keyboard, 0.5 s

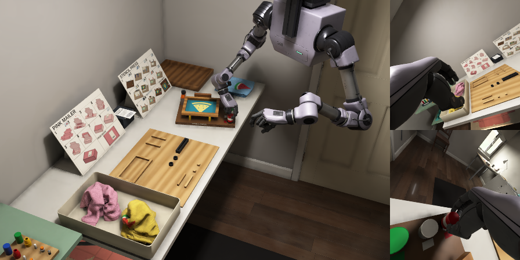R 226 1378 2057, 0 100 0, 63 0 -77, 28, tips 15 25 124, 22 68 125, 5 68 125, -12 43 56, -28 40 51. L 284 1038 1456, -52 84 12, 82 54 -20, 40, tips 15 -19 124, 23 -74 126, 5 -74 125, -11 -40 66, -27 -38 59. Base. Camera 1450, 1 59 81, 100 -1 0

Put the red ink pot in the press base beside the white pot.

R> f11 w1 k1 j1 x15 L> x1
